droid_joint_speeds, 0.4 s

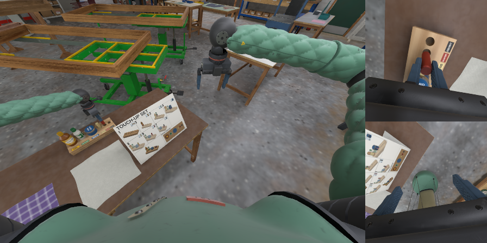R joints 88 50 -80 125 -86 98 -105, 622 -160 1288, 0 0 -100, 0 -100 0, 110. L joints 75 69 -99 92 83 -66 -20, 729 572 954, 0 0 -100, -72 -70 0, 21. Torso joints 887. Base. Head -3 52. Camera 141 -1 1639, 61 -3 -79, -5 -100 0

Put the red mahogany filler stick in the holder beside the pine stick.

[0.00, 0.00, 0.00, 0.00, 0.00, 0.00, 0.00, 0.00, 0.00, 0.00, 0.00, 0.01, 0.00, 0.00, 0.01, 0.85, 0.000, 0.000, 0.000, 0.000, 0.00, 0.00]
